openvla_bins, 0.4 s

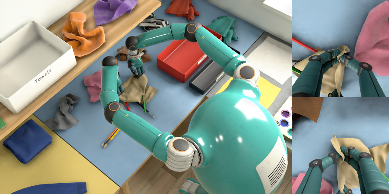R -51 -122 2016, 5 59 81, 75 51 -42, 0, tips 0 -5 143, 12 6 145, -12 6 145. L -156 -22 1951, 5 58 82, -76 -51 41, 0, tips 0 5 143, 12 -8 145, -12 -8 145. Base. Camera 1614, -4 -57 -82

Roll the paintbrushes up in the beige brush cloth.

128 128 128 128 128 128 0 128 128 128 128 128 128 128 128 128 128 130 130 128 128 128 0 128 128 128 128 128 128 128 128 128 128 128 128
